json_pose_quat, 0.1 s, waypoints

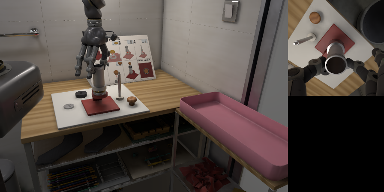R 628 -124 207, 0 0 -100, -89 45 0, 43, tips 0 -34 176, 30 94 177, 0 32 178, -30 95 176. Base. Camera -340 -330 497, 92 0 -40, 1 -100 2
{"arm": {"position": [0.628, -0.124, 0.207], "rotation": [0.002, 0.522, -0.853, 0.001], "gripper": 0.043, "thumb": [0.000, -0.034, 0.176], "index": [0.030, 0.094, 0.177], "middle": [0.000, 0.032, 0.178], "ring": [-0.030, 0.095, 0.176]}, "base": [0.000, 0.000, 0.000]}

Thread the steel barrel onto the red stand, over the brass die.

{"arm": {"position": [0.628, -0.124, 0.199], "rotation": [0.002, 0.522, -0.853, 0.002], "gripper": 0.029, "thumb": [0.000, -0.013, 0.169], "index": [0.030, 0.095, 0.176], "middle": [0.000, -0.001, 0.166], "ring": [-0.030, 0.094, 0.177]}}
